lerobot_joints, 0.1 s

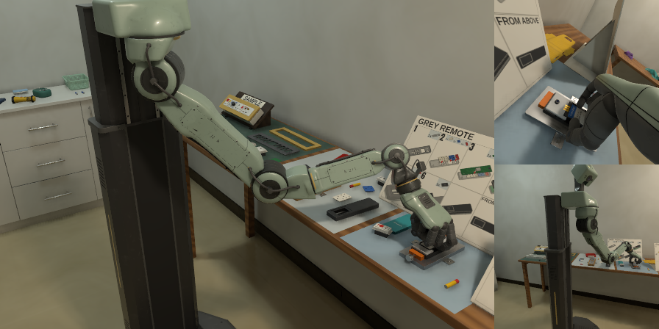R joints -54 37 71 -28 -83 56, 564 525 27, 1 8 -100, 100 -6 0, 16, tips 22 32 129, 23 79 131, 8 54 76, -13 52 67. Torso joints 572. Base. Camera 1145 -464 737, -76 51 -40, 57 82 -3
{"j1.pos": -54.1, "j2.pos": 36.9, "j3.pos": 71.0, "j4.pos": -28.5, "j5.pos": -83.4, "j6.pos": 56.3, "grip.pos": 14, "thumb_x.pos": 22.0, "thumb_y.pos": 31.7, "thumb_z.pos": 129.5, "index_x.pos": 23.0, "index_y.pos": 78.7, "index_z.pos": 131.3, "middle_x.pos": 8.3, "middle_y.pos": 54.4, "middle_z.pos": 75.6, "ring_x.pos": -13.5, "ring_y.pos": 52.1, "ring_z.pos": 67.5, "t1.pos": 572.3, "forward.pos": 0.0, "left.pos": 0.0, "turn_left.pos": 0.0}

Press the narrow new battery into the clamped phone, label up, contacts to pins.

{"j1.pos": -54.1, "j2.pos": 36.9, "j3.pos": 70.7, "j4.pos": -28.5, "j5.pos": -83.1, "j6.pos": 56.5, "grip.pos": 13, "thumb_x.pos": 22.0, "thumb_y.pos": 30.7, "thumb_z.pos": 129.5, "index_x.pos": 23.0, "index_y.pos": 79.7, "index_z.pos": 131.3, "middle_x.pos": 8.3, "middle_y.pos": 54.4, "middle_z.pos": 75.6, "ring_x.pos": -13.5, "ring_y.pos": 52.1, "ring_z.pos": 67.4, "t1.pos": 572.3, "forward.pos": 0.0, "left.pos": 0.0, "turn_left.pos": 0.0}
